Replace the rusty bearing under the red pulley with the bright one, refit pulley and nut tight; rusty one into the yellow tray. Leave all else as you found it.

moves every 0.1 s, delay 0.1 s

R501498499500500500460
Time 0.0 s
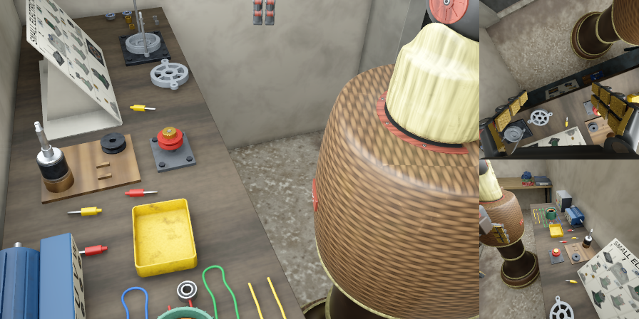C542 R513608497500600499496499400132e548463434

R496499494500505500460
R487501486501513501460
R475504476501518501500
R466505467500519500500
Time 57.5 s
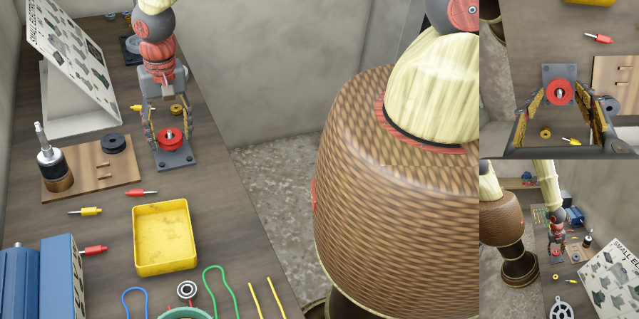C542 R459661448500600500406500465071e498496427

hold
hold
hold
hold
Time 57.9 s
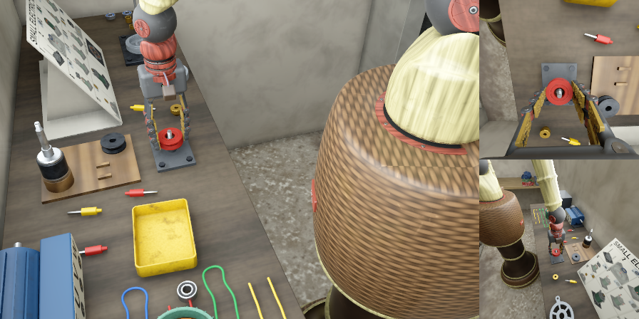C542 R459660448500600500406500465056e498496427

hold
R501491499500492500490
R501483499500485500500
R500472499501482500500
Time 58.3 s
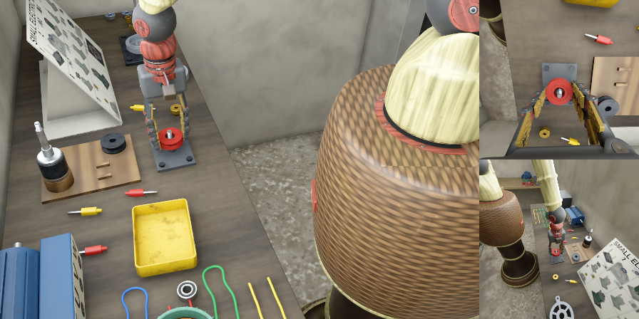C542 R459660448500600500408500462056e499495427

R502466498501482500500
R507467491500482500500
R513475483500482499500
R517485476500481499500
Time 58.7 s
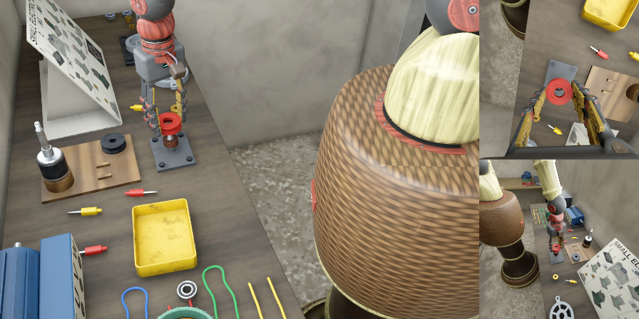C542 R459648447499600500421500439055e504486423

R519491473500481499500
R520495472500482500500
R520497472500482500500
R521501472499482500500
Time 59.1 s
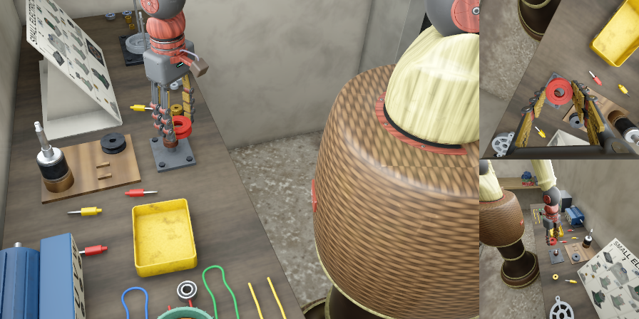C542 R466644437500600501441500419055e508480417

R520506473499482499500
R518513476500482500500
R515519479500482500500
R512524484500482500500e482518498
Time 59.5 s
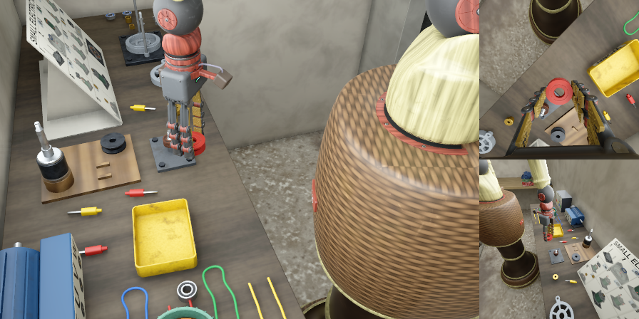C542 R474647426500600500464500407055e508479412

R509527488500482500500e479522501
R506530493500482500500e478526503
R504530496500483500500
R503524498500489500500
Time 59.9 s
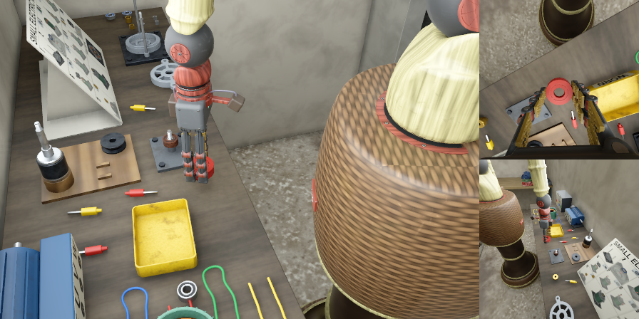C542 R478659420500600501490501400055e501488412

R502517500
R501510500
R501506500500500501515
R500502500
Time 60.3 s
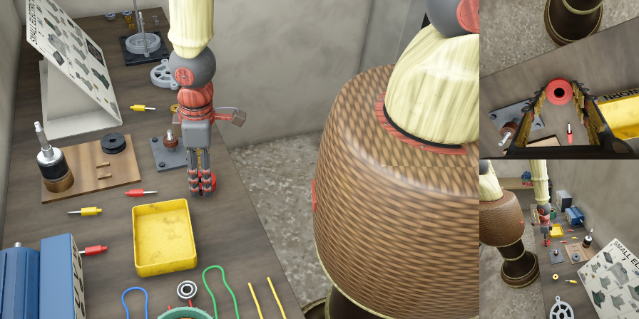C542 R479668420500600500500500400055e496496414

hold
R501500500500499500500
hold
R501499500500500500500
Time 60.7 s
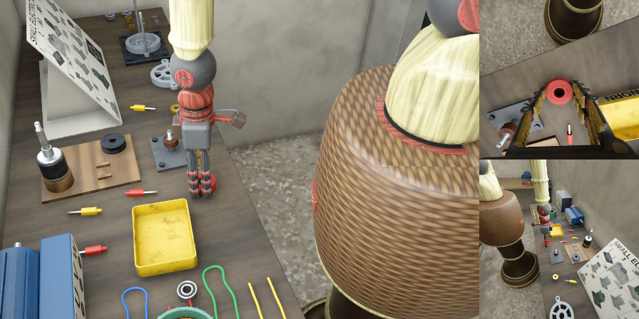C542 R478669420500600500501500400060e495497414

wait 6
R501499500
hold
hold
hold
R500485500500500500477
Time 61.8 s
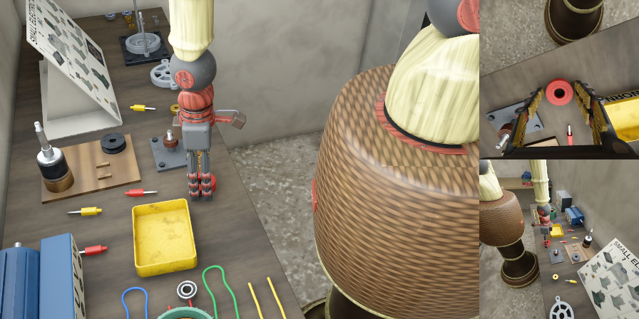C542 R478669420500600500501500400071e495497414

R500471500500499500500
R498459503500493500500
R498457507500486500500
R490460515500483500500
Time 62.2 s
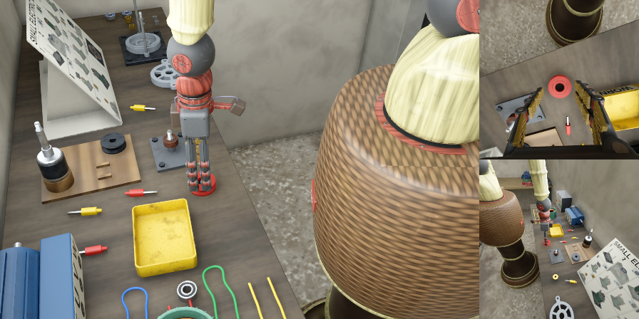C542 R478660420500600500505500400070e501488412

R484467523500482499500
R478478531500482499500
R475488536500482500500
R475496537500482500500
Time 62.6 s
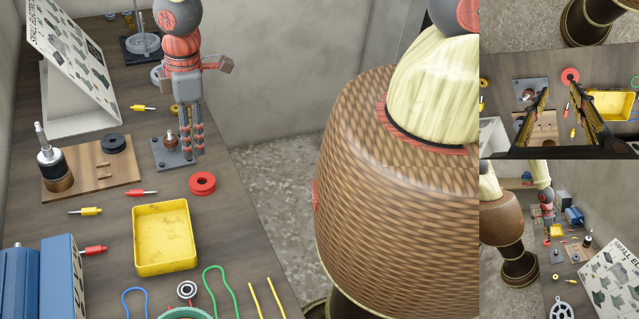C542 R472646429500600500530500405048e507479415

R475502537501483500500
R479512532501483500500
R482522526501482500500
R491528514501482500500
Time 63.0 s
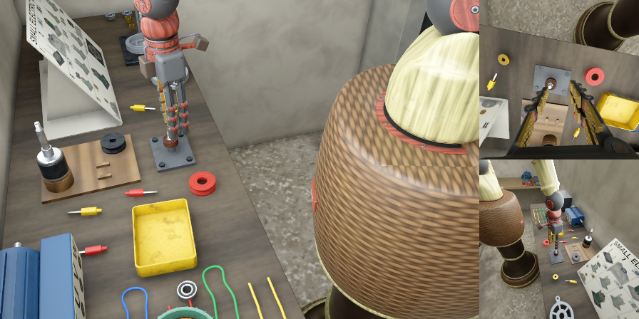C542 R461648445500600499554499416048e504485423

R497529504501482501500
R502524498501483501500
R502516498501484501478
R501507498500489501500
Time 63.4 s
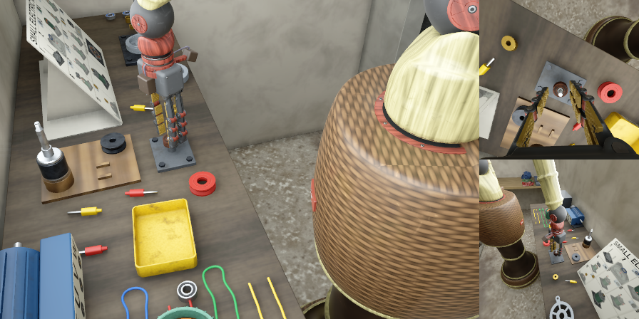C542 R458660449501600500574499433048e498495428

R501501499500495501500
hold
hold
hold
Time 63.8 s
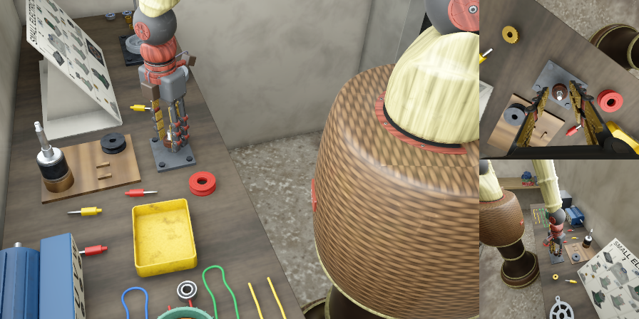C542 R458662449500600500580500441044e497497428

hold
hold
hold
hold
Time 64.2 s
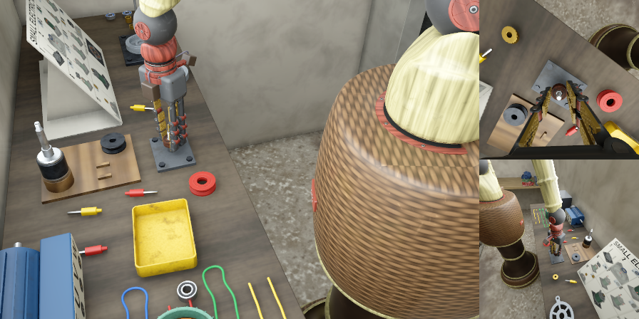C542 R459662448500600500580500441033e497497428

R500497499500508500490
R500495499500518500500
R500494499500534500500
R500494499500548500500
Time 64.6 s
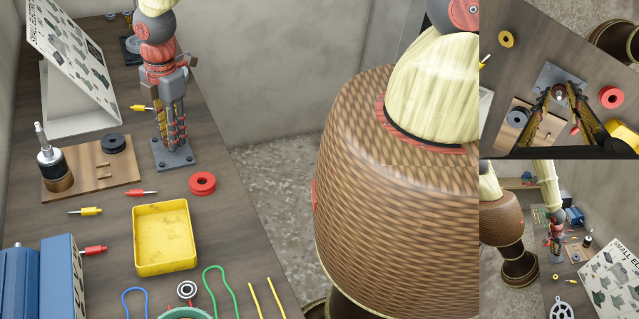C542 R458662448500600500573500431033e497497428

R500493499500556501500
R500493499500557501500
R500493500500557501500
R500493500500557500500
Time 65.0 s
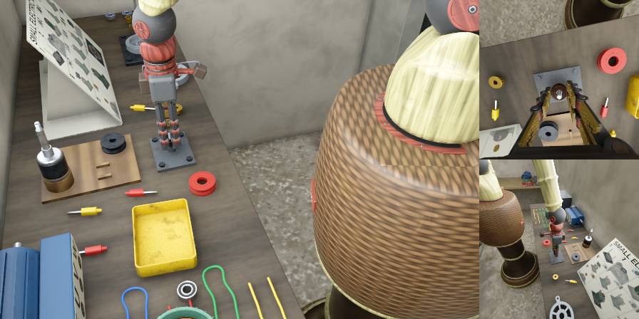C542 R459661448500600500507500400033e498496428

R499493500500558500500
R499493500500558501500
R500493500500557501500
R500493500500557501500
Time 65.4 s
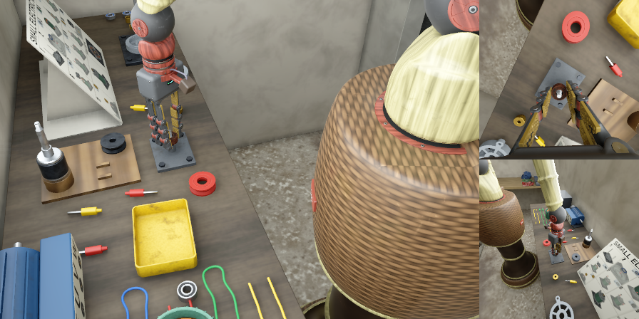C542 R459660448501600500430500428033e498496427

R500493501501557501500
R500493501501557501500
R500493501500557501500
R500494501500558501500
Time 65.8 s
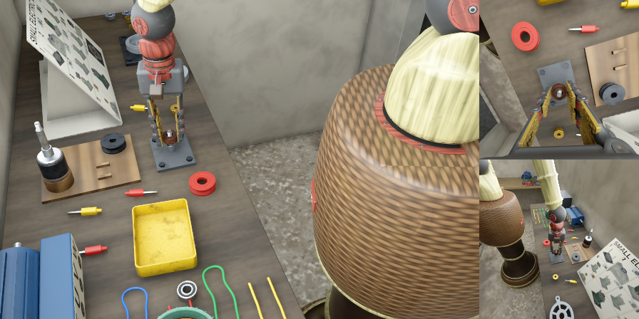C542 R458659448500600500400500502033e499495427

R500494501500558500500
R500494501500557500500
R501494500500557500500
R501495500501557500500
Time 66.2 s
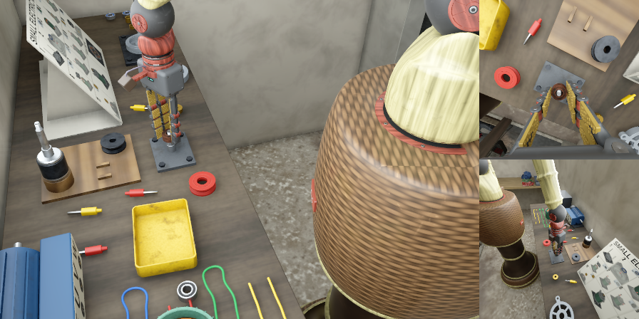C542 R458658448500600499435501576033e499494427

R502497499500557500500
R502497498500553500500
R502497498500534500500
hold
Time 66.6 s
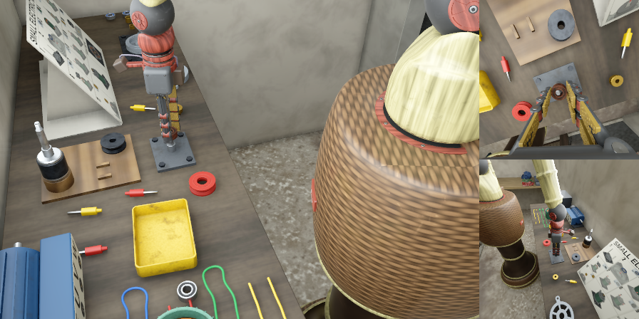C542 R458657449500600500510500599033e500493427

hold
hold
hold
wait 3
R501493499500495500500
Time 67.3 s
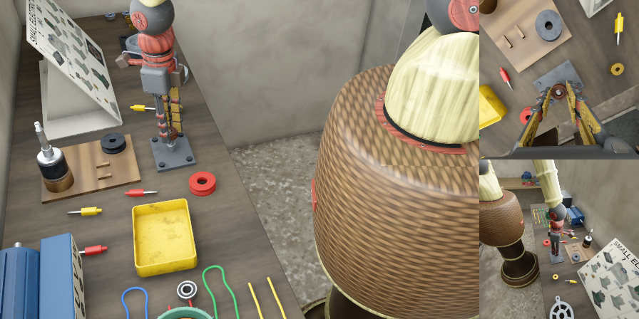C542 R458657448500600500521500598033e500493426

R501487499500491500500
R500481499500489501500
R501477496500488500500
R502470484500488500500
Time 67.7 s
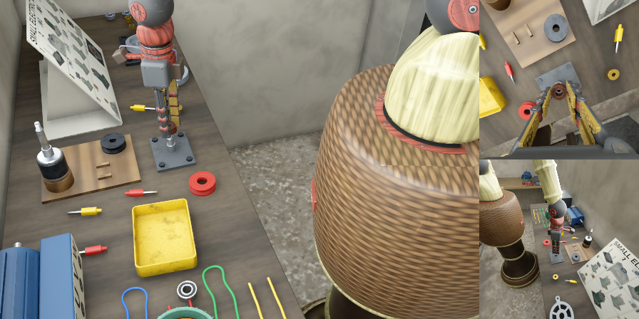C542 R458652448500600500508500600033e502490425

R503466469500488500500
R504474454500488500500
R505486445500488499500
R505496442500488499500
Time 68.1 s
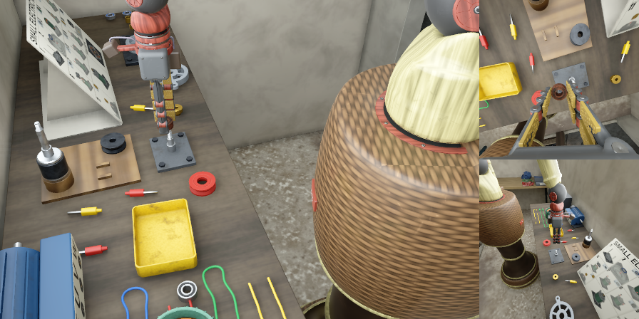C542 R459640434500600501490499600033e507480416

R504499443499488500500
R504499443499488500500
R505499443499488500500
R505500442499488500500
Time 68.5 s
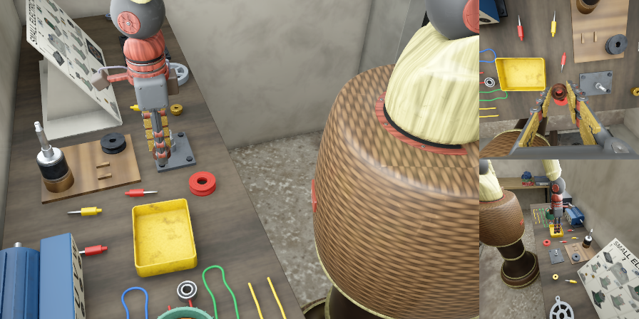C542 R460640410500600501473499596033e506477402

R504504443498488500500
R504515448498488500500
R504526456499488500500
R503531473499488500500
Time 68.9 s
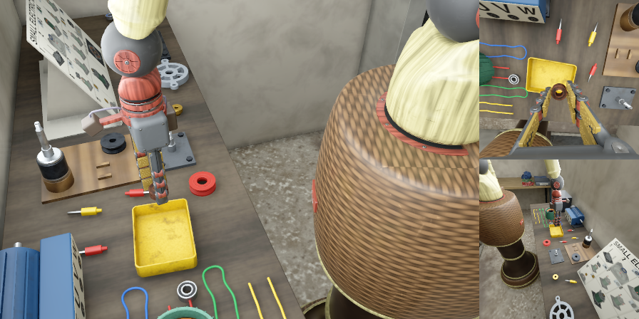C542 R462645387500600501456499590033e504478388

R500528489499489500500
R501516500499493500500
R502505502
hold
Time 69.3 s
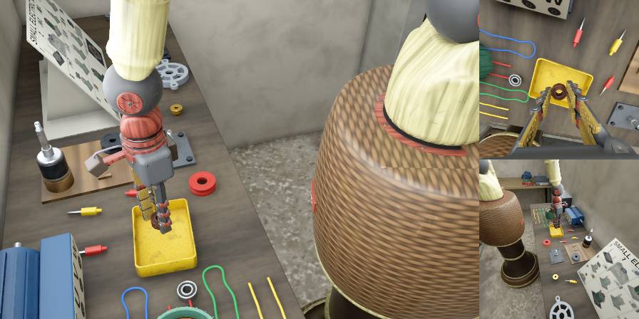C542 R462654382501600500445500583033e498486383

hold
hold
hold
R499499502
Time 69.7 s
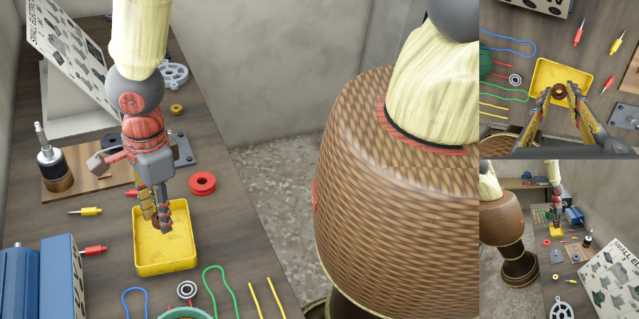C542 R462654382500600501445500583033e498486383

R499499503
hold
hold
hold
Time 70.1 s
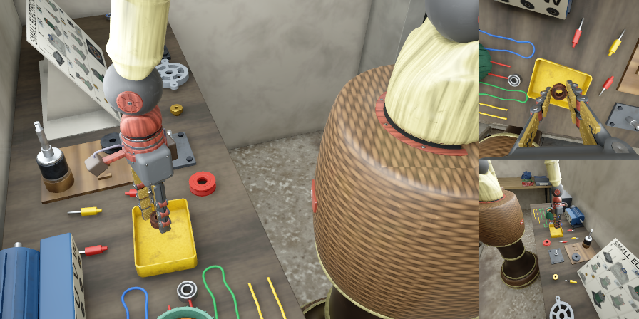C542 R462655383500600500445500583033e497487384

R503509500499500501500
R504520500
R503527501
R500526501
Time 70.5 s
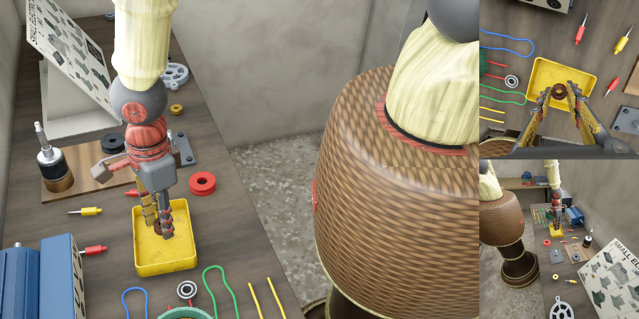C542 R463660382500600500445500583033e495490384

R501520501
R502511501500500501513
R502503501
R502500501500499500500
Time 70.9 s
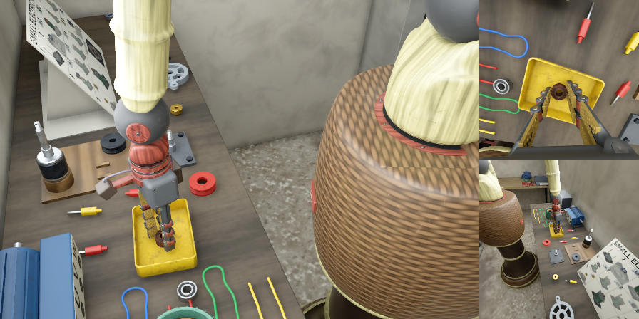C542 R462668382500600500445500583033e490498384

hold
hold
hold
R500492500500500500505
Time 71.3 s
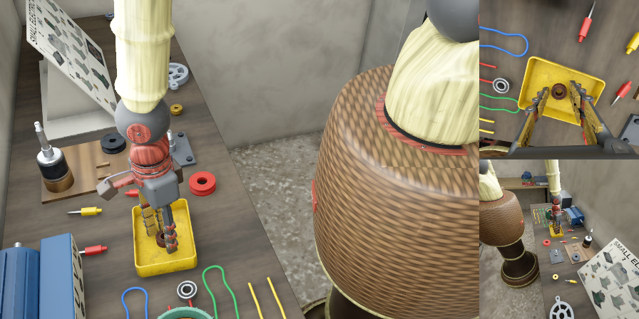C542 R463668383500600500444500583046e490498384

R501485500500499500500
R501475501500493501500
R503468499500486500500
R506461489500482500500
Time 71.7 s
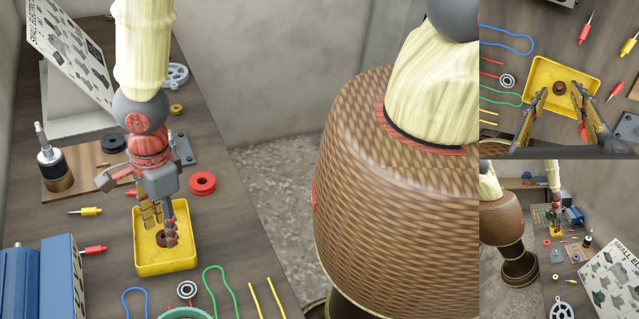C542 R463661382499600500439500579051e493493384

R513462476500482500500
R519473463500482500500
R523488454500482499500
R525503451500482499500
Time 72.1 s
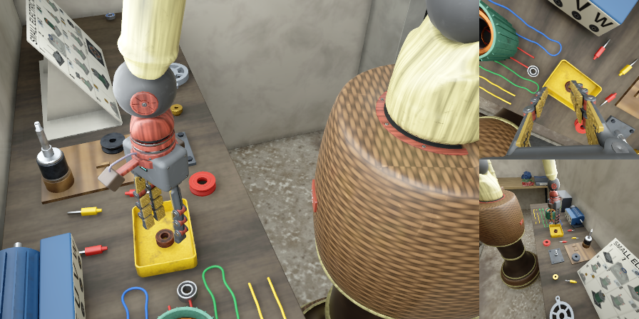C542 R468648371499600500420499560051e503481377

R522513455500482500500
R516521471499482499500
R509524487499484499500
R503516497499490500500
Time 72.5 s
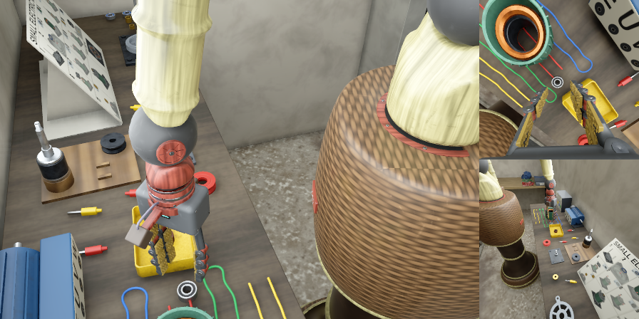C542 R476655355500600501407500537051e505484364

hold
Re492502499
hold
hold
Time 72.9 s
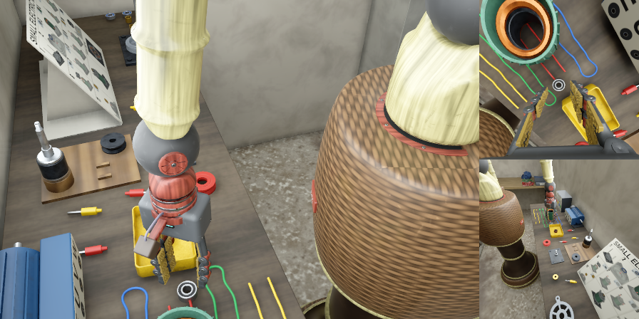C542 R476658355500600500405500532051e502487363

R501507500500500500497
R503515501
R503521501
R502520501
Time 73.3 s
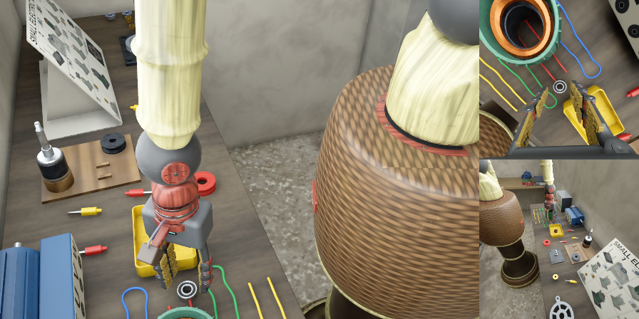C542 R477662354500600500405500532049e500490362

R502516500
R502510501499500500478
R501504501499499500500
R500500501500499501500
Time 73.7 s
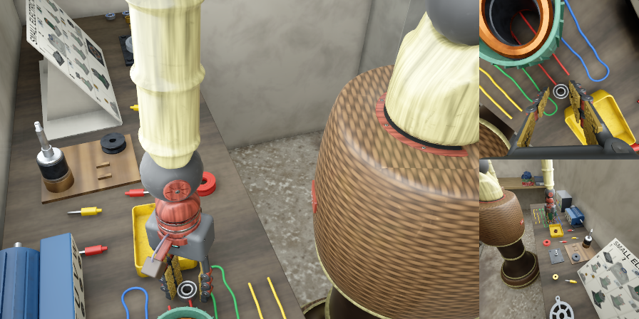C542 R477669354500600500405501532041e496497361

hold
hold
hold
hold
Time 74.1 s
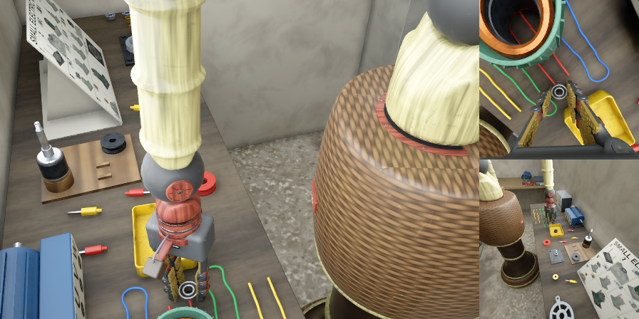C542 R477669354500600500405500531033e496497360

R501498501500500500490
hold
R502498501
hold
hold
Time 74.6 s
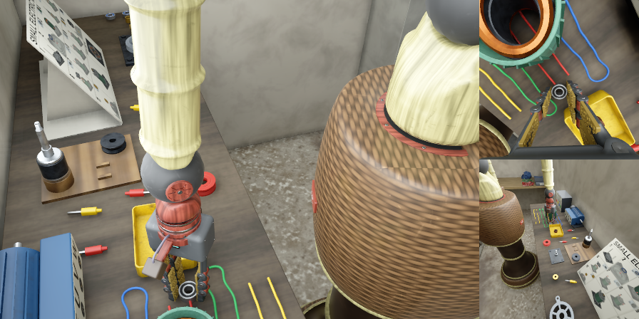C542 R477669354500600500405500531033e496497360

hold
hold
hold
R501486501
R501472501
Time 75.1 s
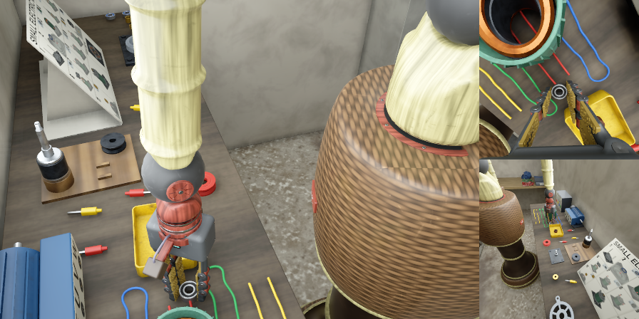C542 R477669354500600500405500531033e496497360

R500458504499504500500
R500453510500509500500
R497453521500511500500
R495460532500511499500
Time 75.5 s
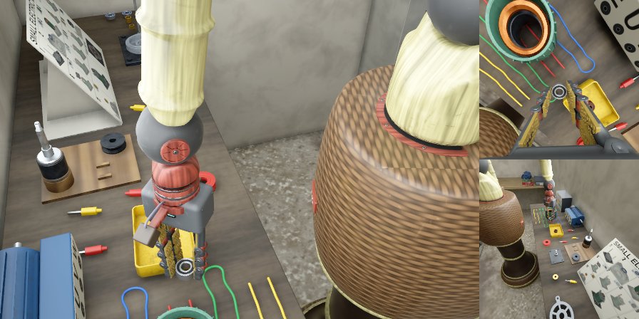C542 R477652357499600500408499538033e504484365

R492473542500512499500
R491485549500512499500
R490493552501512500500
R490497553501512500500
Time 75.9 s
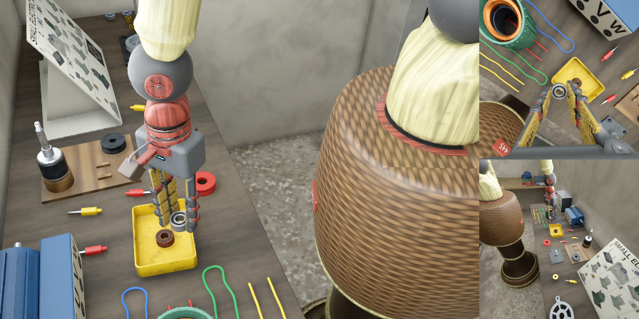C542 R473642374500600498415501553033e509475378

R491499553501511500500
R491499553501511500500
R491499553501511500500
R491499554501512500500
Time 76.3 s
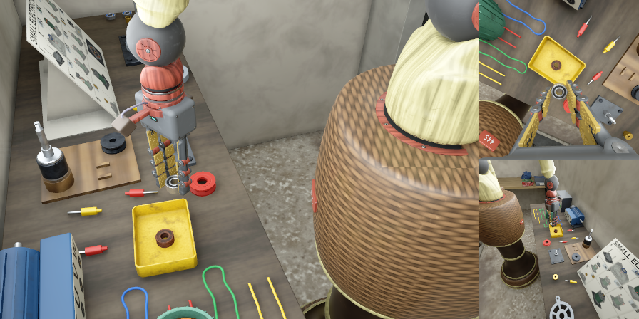C542 R469642396500600499425501566033e508475391

R491499554501512500500
R491499553501512500500
R491500553501511500500
R491500553501511500500
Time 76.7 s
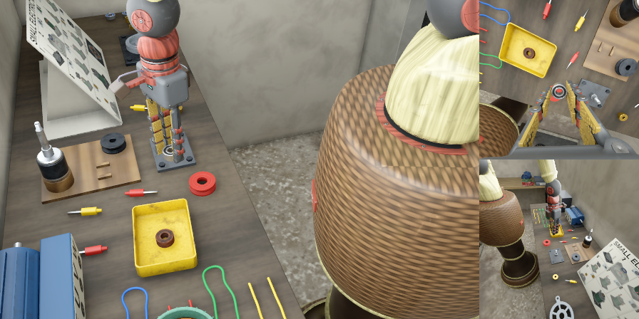C542 R465642418500600498437501578033e507477405

R490501553501511500500
R491503552501512500500
R492509547501512500500
R493515539501511500500
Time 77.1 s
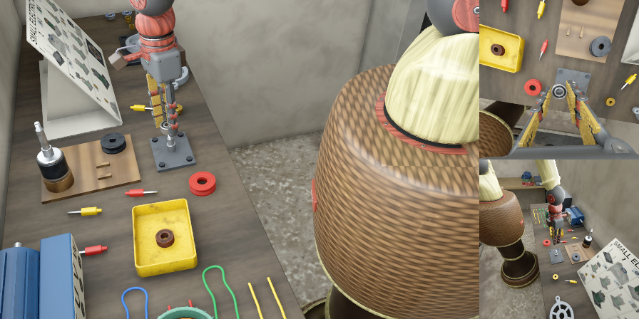C542 R460643440500600498451501587033e506481417

R496518524501511500500
R499516511502511500500
R501509502502507500500
hold
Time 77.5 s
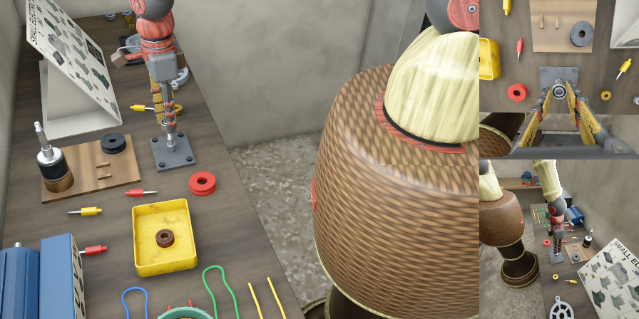C542 R459650449500600499465501594033e503488425

hold
hold
hold
hold
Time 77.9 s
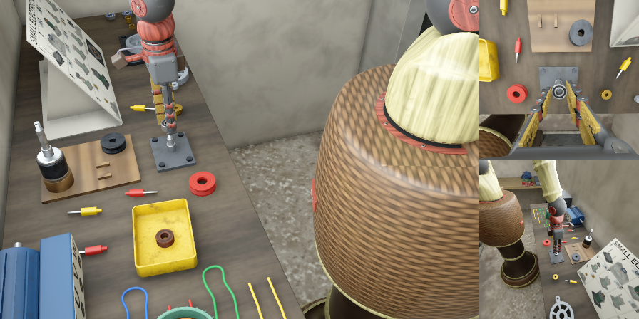C542 R459651449500600500466500594033e503489425

R501498498
R501498497
hold
hold
